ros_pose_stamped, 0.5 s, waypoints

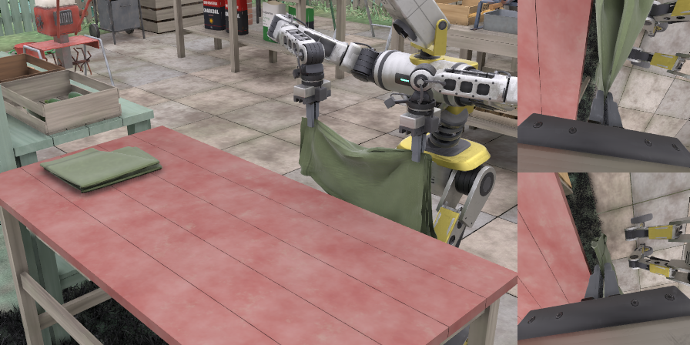R 359 -168 967, -1 1 -100, -100 0 1, 5. L 360 211 966, 0 0 -100, -100 0 0, 4. Base. Camera 1672 1105 1609, -60 -69 -40, -75 66 -3
right_pose: {position: {x: 0.3586, y: -0.1675, z: 0.9666}, orientation: {x: 0.707, y: -0.707, z: -0.006, w: 0.000}}
right_gripper: {position: 0.0052}
left_pose: {position: {x: 0.3601, y: 0.2113, z: 0.9660}, orientation: {x: -0.708, y: 0.706, z: 0.002, w: 0.001}}
left_gripper: {position: 0.0038}
base: {forward: 0.0000, left: 0.0000, turn_left: 0.000}

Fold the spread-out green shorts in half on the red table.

right_pose: {position: {x: 0.3586, y: -0.1651, z: 0.9168}, orientation: {x: 0.710, y: -0.704, z: -0.005, w: 0.002}}
right_gripper: {position: 0.0044}
left_pose: {position: {x: 0.3589, y: 0.2138, z: 0.9158}, orientation: {x: -0.707, y: 0.707, z: 0.002, w: 0.001}}
left_gripper: {position: 0.0000}
base: {forward: 0.0002, left: 0.0001, turn_left: 0.000}
